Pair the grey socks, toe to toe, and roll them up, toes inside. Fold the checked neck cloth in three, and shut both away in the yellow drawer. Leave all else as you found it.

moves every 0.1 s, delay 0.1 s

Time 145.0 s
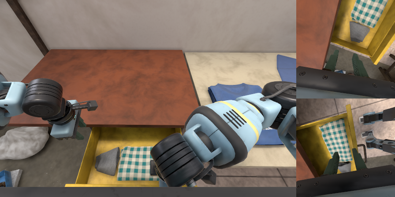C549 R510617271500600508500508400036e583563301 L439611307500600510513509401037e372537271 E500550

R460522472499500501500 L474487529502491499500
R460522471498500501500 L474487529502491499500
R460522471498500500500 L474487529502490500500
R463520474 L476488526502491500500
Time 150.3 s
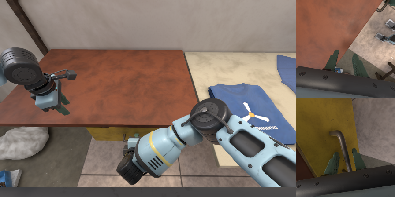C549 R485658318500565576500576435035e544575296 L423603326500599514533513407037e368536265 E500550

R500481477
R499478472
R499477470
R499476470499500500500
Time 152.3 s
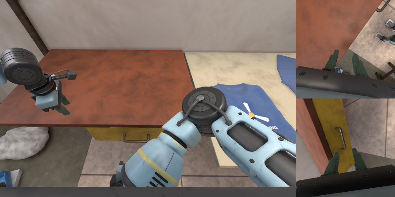C549 R485630284500570571500571430036e536566297 L423603326500599514533513407037e368536265 E500550

done
